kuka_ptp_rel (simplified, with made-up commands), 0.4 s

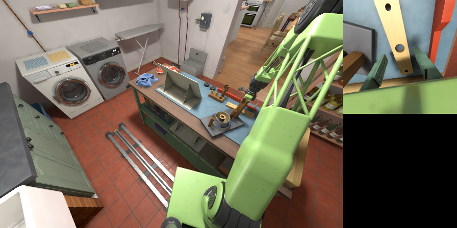R joints 15 44 109 0 27 -80, 793 -199 69, 0 0 -100, 91 -42 0, 66. Torso joints 671. Base. Camera 14 213 766, 61 15 -78, 24 -97 0

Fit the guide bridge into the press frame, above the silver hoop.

PTP_REL {A1 0.00, A2 2.70, A3 0.31, A4 -0.01, A5 -2.98, A6 0.02}
